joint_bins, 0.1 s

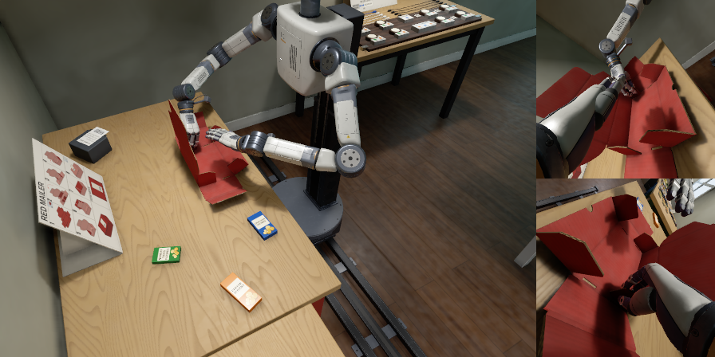R joints 42 39 -58 91 77 -54 -59, 543 -120 37, 24 0 -97, 2 100 1, 0, tips 17 42 123, 22 55 126, 1 52 124, -10 43 56, -22 42 51. L joints 27 52 -50 116 80 -33 -46, 461 89 113, 31 -32 -90, -17 91 -39, 29, tips 56 -104 75, 27 -143 97, 4 -154 102, -18 -145 97, -40 -123 85. Torso joints 750. Base. Camera 803 1123 1041, -32 -63 -71, -88 47 -1

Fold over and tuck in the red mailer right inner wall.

128 128 128 128 128 128 128 0 128 128 128 128 128 128 128 128 128 128 128 128 128 128 128 115 134 130 128 141 145 101 79 128 128 128 128 128 128 128 128 128 128 128 128 128 128 128 128 128 128 128
